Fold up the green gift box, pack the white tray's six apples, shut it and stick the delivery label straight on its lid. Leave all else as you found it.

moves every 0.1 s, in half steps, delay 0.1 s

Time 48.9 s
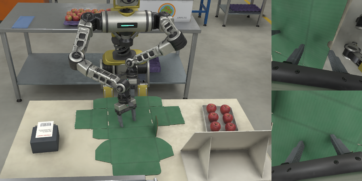C535 R499763556515597481422499437075e429692597 L503756603503595470490530595068e560664608

hold
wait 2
L516484470503500500500
L532470461513500502500
L543466455514498501500
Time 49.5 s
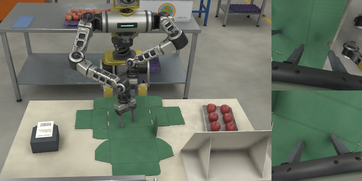C535 R499763556515597481422500437075e428692597 L507752599503597476489524597065e565660609

L534474475515500502500
L506488503
L479504530500500500500
L467528538494500500500
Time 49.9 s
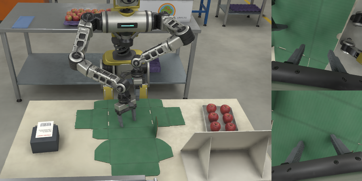C535 R499763556514597481422500437075e429692597 L508750600502598481489519598065e568658610

L470546532492500500500e454530485
L479556524492500500500
L485554513493500498500
L494534505496500498500
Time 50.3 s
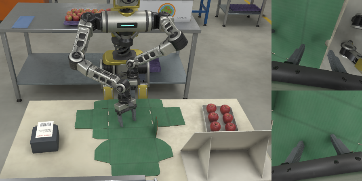C535 R499763556514597481422500437075e429692597 L503760606503597475489525596065e559666608

L497512500
hold
hold
L508498485501502501500
L514494471501504501500
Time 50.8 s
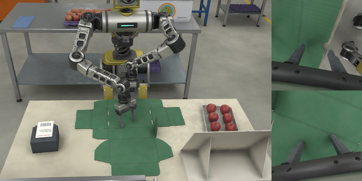C535 R499763556514597481422500437075e429692597 L503762606503597474490526596065e560667608

L513476469
L509456471
L522444453500500497500
L539442435501500499500
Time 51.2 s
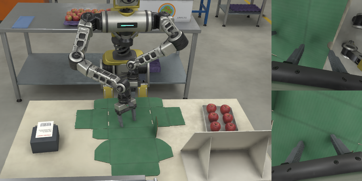C535 R499763556515597481422500437075e429692597 L504755602501597477491523597068e564660609

L555454423
L566470424
L575486422493500498500e547482522
L571502417487500498500e535490517
